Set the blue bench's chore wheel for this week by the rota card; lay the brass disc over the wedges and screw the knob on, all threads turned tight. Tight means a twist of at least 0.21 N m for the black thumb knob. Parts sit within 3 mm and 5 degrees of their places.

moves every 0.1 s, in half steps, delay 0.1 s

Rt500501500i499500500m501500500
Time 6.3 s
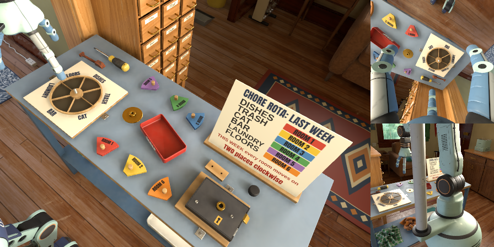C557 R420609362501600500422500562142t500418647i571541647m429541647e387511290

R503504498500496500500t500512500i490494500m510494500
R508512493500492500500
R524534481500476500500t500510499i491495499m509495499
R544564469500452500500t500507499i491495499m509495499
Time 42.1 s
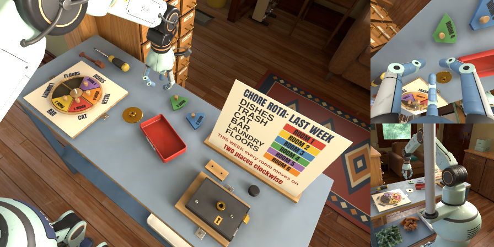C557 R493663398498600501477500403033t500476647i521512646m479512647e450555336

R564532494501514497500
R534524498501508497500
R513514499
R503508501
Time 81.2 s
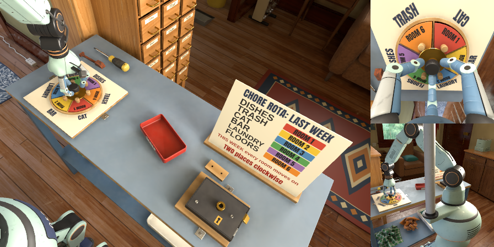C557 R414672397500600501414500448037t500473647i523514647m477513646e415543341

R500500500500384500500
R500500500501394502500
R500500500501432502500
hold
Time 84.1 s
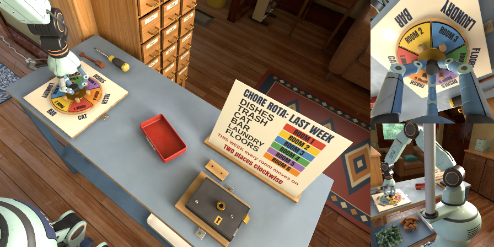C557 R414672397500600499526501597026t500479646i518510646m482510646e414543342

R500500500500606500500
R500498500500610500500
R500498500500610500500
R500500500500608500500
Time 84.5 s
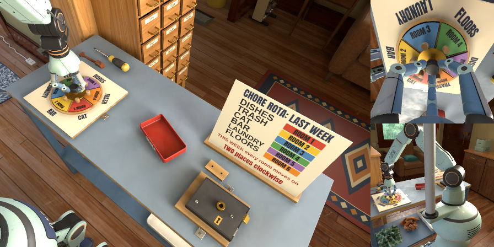C557 R414672397500600499589501547026t500479646i518510646m482510646e415543342

R500498500500608500500i481490489m519489489
R500498500499610498500
R500500500499608498500
R500498500500608500500
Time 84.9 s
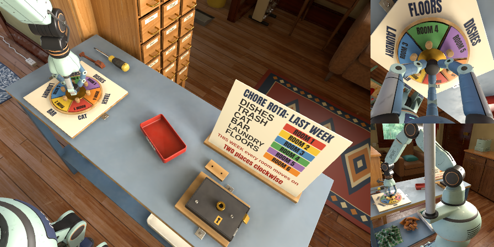C557 R414672397499600499594500467026t500479646i518510646m482510646e415543342

R500498500500610500500
R501500502499610498500
R500498500499602498500
R500498500502562499500
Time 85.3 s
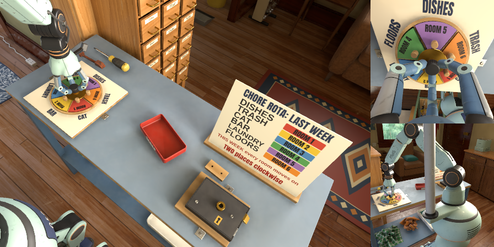C557 R414672397499600500540500408026t500479646i518511646m482510646e415543342

R500500500500522500500
Rt500513494i484491492m516490491
Rt500511496i487493494m513491494
Rt500508497i490494496m510493496
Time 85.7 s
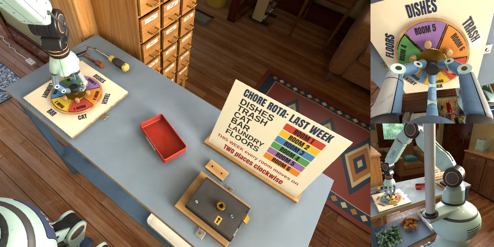C557 R414672397499600500522500402026t500479646i518510646m482510646e415543342

R500498500500496500500t500503499i496498499m504498499
R501500502500492500500t500499500i501500500m499500500
R501500502500482500500t500497500i502501500m498502500
R500500500500466500500i503501499m498501499
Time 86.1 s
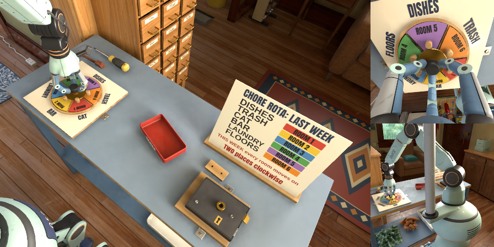C557 R414672397499600500527500404029t500478647i519512647m480511647e415543342

R500500500500432500500t500498499m499501499
R500500500500400500500
R500500500501386502500t500499500
R500500500501386502500
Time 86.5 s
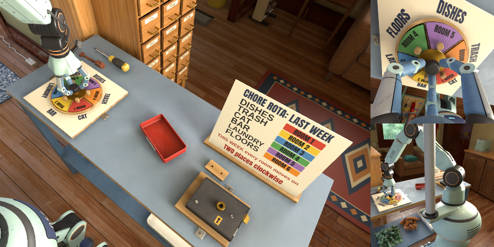C557 R414672397499600500576500435033t500475646i522512646m478512646e415543342

R500500500501386502500m499501500
R499500498500384500500t500499500
R500502500500384500500
R500500500500384500500i501501500
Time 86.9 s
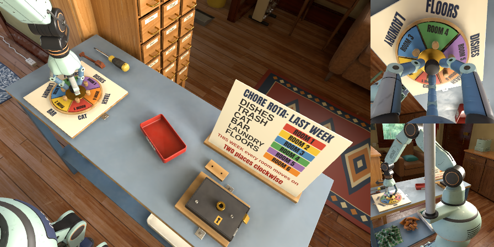C557 R414672397500600499599500517035t500474646i522512646m478513646e415543342

R500500500501386502500i501501501
R500500500501384502500
R500500500500384500500
R500500500500386500500m500500501
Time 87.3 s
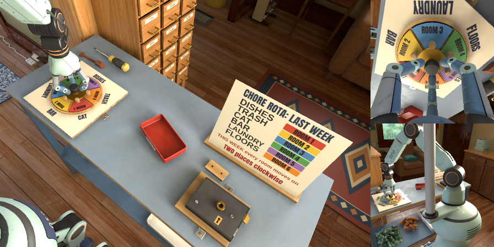C557 R414672397500600500550500587036t500474646i523513647m477513646e415543342

R500500500500386500500
R500500500500384500500
R500500500500386500500
R500500500500388500500
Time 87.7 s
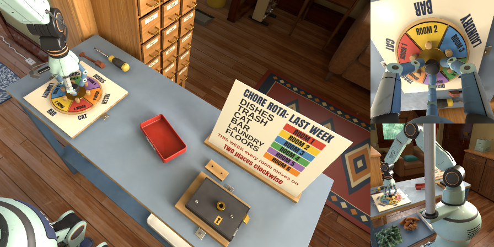C557 R414672397501600500465500594036t500474646i523513647m477513647e414543342

R500500500500384500500
R500500500500384500500
R500500500500384500500
R500500500500384500500
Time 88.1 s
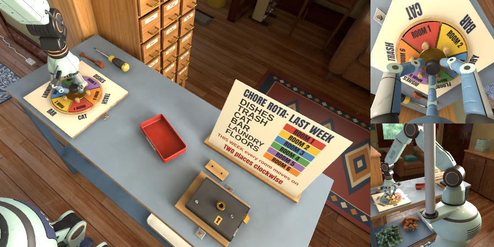C557 R414672397501600501406501533036t500474646i523513647m477513647e414543342

R500500500498386501500
R500500500498386501500
R500500500501384502500
R500500500501386502500
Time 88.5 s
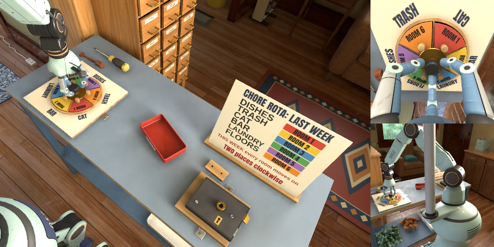C557 R414672397500600500414500448036t500474646i523513647m477513647e414543342

R500500500500384500500
R500500500500392500500
R500500500501432502500
hold
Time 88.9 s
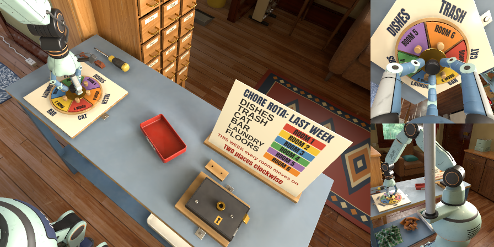C557 R414672397500600500478500402036t500474646i523513647m477513647e415543342

R500500500500496500500
hold
Rt500504501i495497500m505497500
R500500500500502500500
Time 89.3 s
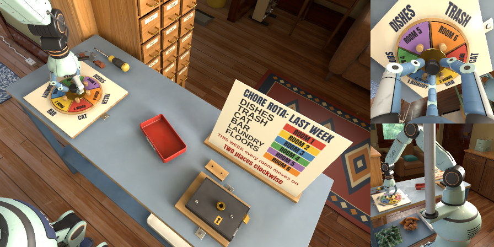C557 R414672397499600501483500402036t500474646i523513647m477513647e415543342

R500500500500504500500t500504500i495497499m505497499
R500500500500504500500t500506500i499499500m501499500
R500500500500508500500t500504499i495497498m506497498
R500500500500516500500t500510496i487493494m514492494
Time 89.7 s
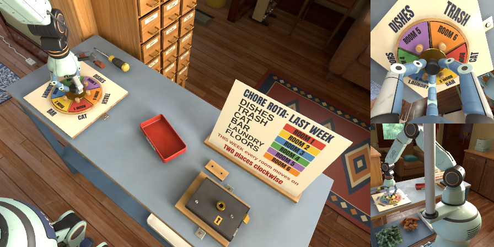C557 R414672397499600501480500402029t500478647i520511647m480511647e415543342

R500500500500528500500t500515492i479488488m521488488
R500500500500556500500t500516491i478488487m521487487
R500500500500582500500t500516492i478489488
R500498500499598498500
